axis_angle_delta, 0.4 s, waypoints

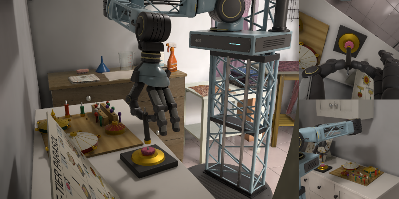R 701 224 955, 13 2 -99, -17 99 -1, 12, tips 0 -21 158, 30 94 177, 0 14 159, -30 95 176. Base. Camera 1205 898 1283, -58 -76 -30, -79 61 -2

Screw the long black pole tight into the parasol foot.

position: -0.8 -0.1 -0.7; rotation: 0.16 -0.99 0.00 4.7; gripper: 0.0; thumb: 0.0 0.4 -0.2; index: 0.0 0.0 0.0; middle: 0.0 -0.7 -0.3; ring: 0.0 0.0 0.0
base: -0.1 0.0 0.0
